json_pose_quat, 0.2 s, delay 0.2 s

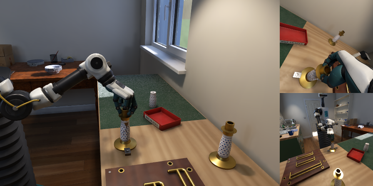R 545 -365 163, 0 0 -100, 80 -59 0, 22, tips 16 29 124, 24 66 125, 6 66 125, -10 40 59, -21 39 54. Base. Camera 243 -1007 526, 47 80 -37, 87 -49 2
{"arm": {"position": [0.545, -0.365, 0.163], "rotation": [0.001, 0.893, 0.451, 0.000], "gripper": 0.022, "thumb": [0.016, 0.029, 0.124], "index": [0.024, 0.066, 0.125], "middle": [0.006, 0.066, 0.125], "ring": [-0.010, 0.040, 0.059], "little": [-0.021, 0.039, 0.054]}, "base": [0.000, 0.000, 0.000]}

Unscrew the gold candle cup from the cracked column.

{"arm": {"position": [0.544, -0.366, 0.163], "rotation": [-0.004, 0.606, 0.796, 0.001], "gripper": 0.007, "thumb": [0.016, 0.045, 0.119], "index": [0.022, 0.057, 0.123], "middle": [0.006, 0.058, 0.122], "ring": [-0.010, 0.041, 0.057], "little": [-0.021, 0.041, 0.051]}}
